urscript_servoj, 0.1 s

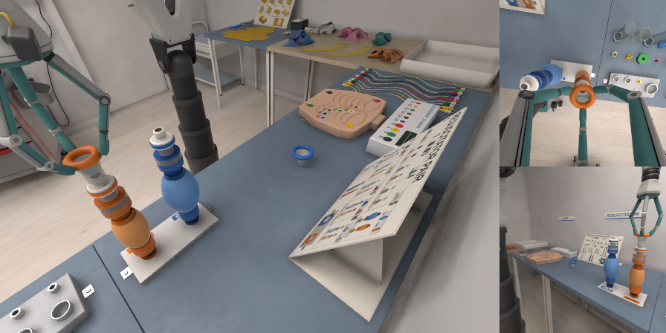R joints 81 81 -73 96 -91 99 -53, 442 -465 321, -1 0 -100, -39 -92 0, 48, tips 0 -30 199, 26 15 199, -26 16 199. Torso joints 475. Base. Camera 844 -484 540, -54 52 -67, 73 68 -6
servoj([1.4217, 1.4190, -1.2664, 1.6759, -1.5852, 1.7322, -0.9215])
rq_move(185)
set_thumb([0.000, -0.030, 0.199])
set_index([0.026, 0.015, 0.199])
set_middle([-0.026, 0.016, 0.199])
set_torso([0.475])
set_base([0.000, 0.000, 0.0000])

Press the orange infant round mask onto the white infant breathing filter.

servoj([1.4093, 1.4224, -1.2720, 1.6809, -1.5881, 1.7144, -0.9199])
rq_move(207)
set_thumb([0.000, -0.015, 0.195])
set_index([0.005, 0.003, 0.192])
set_middle([-0.006, 0.003, 0.193])
